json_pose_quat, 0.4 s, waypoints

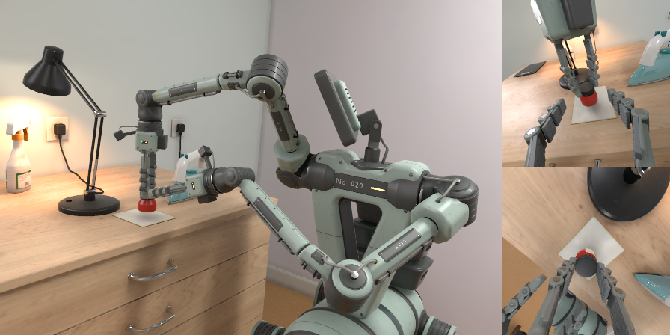R 381 -497 884, 0 0 -100, -84 -54 0, 40. L 377 -426 893, 5 -94 -33, -100 -5 0, 82. Camera 1156 416 1197, -79 -58 -19, -60 80 8
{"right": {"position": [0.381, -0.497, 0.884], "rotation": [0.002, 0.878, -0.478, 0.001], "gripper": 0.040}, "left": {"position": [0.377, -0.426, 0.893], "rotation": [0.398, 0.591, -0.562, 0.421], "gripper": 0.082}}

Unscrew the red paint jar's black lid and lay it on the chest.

{"right": {"gripper": 0.031}, "left": {"position": [0.378, -0.449, 0.870]}}
